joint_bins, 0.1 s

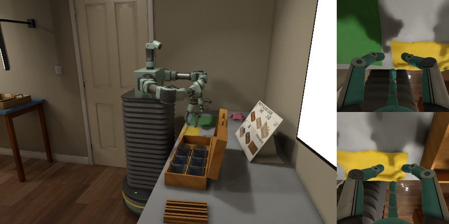R joints 88 55 -95 124 -127 103 -22, 406 -248 110, 0 0 -100, -50 -86 0, 46, tips 0 -31 147, 27 16 147, -27 16 147. L joints 89 9 -95 103 -124 103 3, 417 -38 110, 0 0 -100, 50 -87 0, 44, tips 0 30 147, 26 -15 147, -26 -15 147. Torso joints 377. Base. Camera 572 -1774 670, -21 93 -29, 98 22 -1

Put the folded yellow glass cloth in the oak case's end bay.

127 126 128 130 126 128 132 89 128 128 128 128 128 128 128 128 128 129 135 127 132 128 127 125 79 128 128 128 128 128 128 128 128 128 128 128 128 128
